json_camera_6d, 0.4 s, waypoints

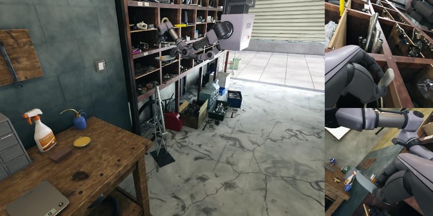R 108 -540 1774, -56 80 -20, -39 -47 -80, 0, tips 16 42 124, 21 54 126, 5 54 125, -11 54 121, -29 50 110. L -53 -665 1760, -52 55 65, -42 50 -76, 7, tips 15 -31 124, 22 -63 125, 5 -44 63, -12 -42 56, -27 -39 52. Base. Camera 709, -3 -88 -47
{"right": {"position": [0.108, -0.540, 1.774], "rotation": [0.732, 0.369, -0.573, -0.387, -0.466, -0.795], "gripper": 0.000, "thumb": [0.016, 0.042, 0.124], "index": [0.021, 0.054, 0.126], "middle": [0.005, 0.054, 0.125], "ring": [-0.011, 0.054, 0.121], "little": [-0.029, 0.050, 0.110]}, "left": {"position": [-0.053, -0.665, 1.760], "rotation": [0.740, 0.672, 0.033, -0.421, 0.501, -0.757], "gripper": 0.007, "thumb": [0.015, -0.031, 0.124], "index": [0.022, -0.063, 0.125], "middle": [0.005, -0.044, 0.063], "ring": [-0.012, -0.042, 0.056], "little": [-0.027, -0.039, 0.052]}, "base": [0.000, 0.000, 0.000]}

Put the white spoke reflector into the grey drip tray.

{"right": {"position": [0.108, -0.540, 1.773], "rotation": [0.731, 0.370, -0.573, -0.385, -0.469, -0.795], "gripper": 0.000, "thumb": [0.018, 0.063, 0.115], "index": [0.019, 0.033, 0.115], "middle": [0.005, 0.050, 0.123], "ring": [-0.011, 0.049, 0.119], "little": [-0.029, 0.051, 0.110]}, "left": {"position": [0.008, -0.606, 1.718], "rotation": [0.722, 0.692, 0.008, -0.526, 0.556, -0.644], "gripper": 0.000, "thumb": [0.017, -0.041, 0.121], "index": [0.021, -0.054, 0.122], "middle": [0.005, -0.045, 0.062], "ring": [-0.012, -0.043, 0.056], "little": [-0.027, -0.040, 0.051]}, "base": [0.000, 0.000, 0.000]}
